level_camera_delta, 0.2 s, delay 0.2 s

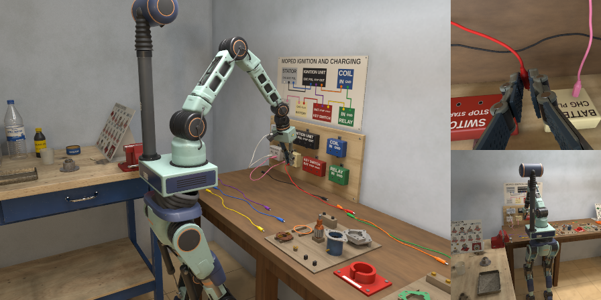R 313 474 1634, 24 94 23, -69 0 72, 11. Base. Camera 599, 0 25 97, 100 0 0

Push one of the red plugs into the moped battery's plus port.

R471506551501525499495 B500500500
